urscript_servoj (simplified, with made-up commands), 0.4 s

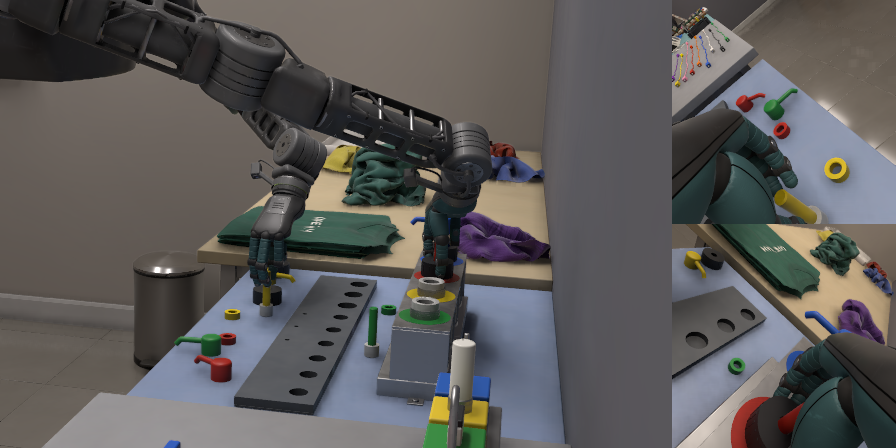R joints 67 -13 -81 12 111 -68 -92, 596 75 126, 0 0 -100, -24 97 0, 47, tips 15 14 125, 24 76 125, 7 76 126, -10 41 66. L joints 22 51 -63 115 71 -53 -52, 308 105 70, 0 0 -100, 13 99 0, 25, tips 15 -27 124, 24 -67 126, 6 -67 125, -10 -40 66. Torso joints 463. Base. Camera 712 -1510 559, -17 96 -23, 98 19 4
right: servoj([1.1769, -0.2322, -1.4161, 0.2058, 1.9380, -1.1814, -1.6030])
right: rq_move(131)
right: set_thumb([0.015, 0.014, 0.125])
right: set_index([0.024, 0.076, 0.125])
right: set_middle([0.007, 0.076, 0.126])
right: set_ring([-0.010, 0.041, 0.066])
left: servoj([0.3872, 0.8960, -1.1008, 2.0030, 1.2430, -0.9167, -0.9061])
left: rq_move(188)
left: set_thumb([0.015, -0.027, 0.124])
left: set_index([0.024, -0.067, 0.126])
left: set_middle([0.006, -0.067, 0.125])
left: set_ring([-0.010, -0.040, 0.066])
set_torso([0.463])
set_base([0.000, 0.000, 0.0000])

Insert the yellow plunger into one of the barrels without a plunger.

right: servoj([1.1745, -0.1110, -1.4934, 0.4365, 1.9670, -1.0896, -1.4431])
right: rq_move(179)
right: set_thumb([0.018, 0.049, 0.115])
right: set_index([0.022, 0.060, 0.121])
right: set_middle([0.006, 0.059, 0.120])
right: set_ring([-0.010, 0.041, 0.063])
left: servoj([0.3884, 0.8960, -1.1004, 2.0037, 1.2433, -0.9178, -0.9052])
left: rq_move(187)
left: set_thumb([0.015, -0.027, 0.125])
left: set_middle([0.006, -0.067, 0.126])
